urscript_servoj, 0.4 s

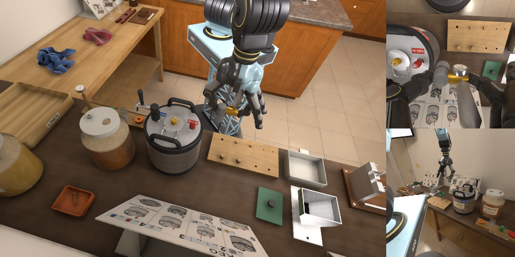R joints -27 19 39 113 -16 53 -63, 348 480 333, 1 -1 -100, -73 68 -2, 56, tips 0 -41 175, 30 108 170, 0 39 177, -30 99 175. Torso joints 559. Base. Camera 665 782 763, -34 -51 -79, -88 47 7
servoj([-0.4693, 0.3377, 0.6774, 1.9801, -0.2841, 0.9200, -1.0940])
rq_move(161)
set_thumb([0.000, -0.041, 0.175])
set_index([0.030, 0.108, 0.170])
set_middle([0.000, 0.039, 0.177])
set_ring([-0.030, 0.099, 0.175])
set_torso([0.559])
set_base([0.000, 0.000, 0.0000])

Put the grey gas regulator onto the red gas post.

servoj([-0.3451, 0.3339, 0.6591, 1.9741, -0.2467, 0.9160, -1.2444])
rq_move(185)
set_thumb([0.000, -0.001, 0.160])
set_middle([0.000, -0.020, 0.149])
